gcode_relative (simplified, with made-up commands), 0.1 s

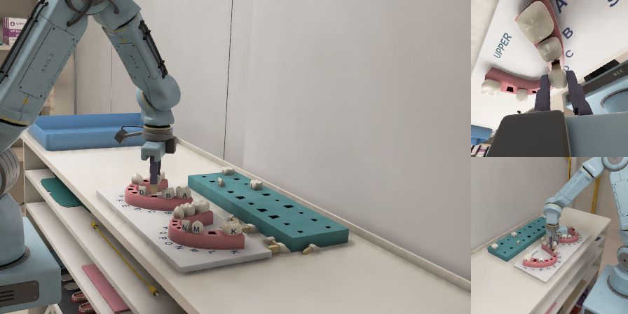R 444 55 91, 0 0 -100, -56 -83 0, 24. Base. Camera -87 -1200 471, 50 84 -23, 87 -50 6

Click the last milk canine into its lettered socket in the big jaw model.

G91 G1 X0.0 Y0.0 Z-2.1 A0.0 B0.0 C0.0 S1.4
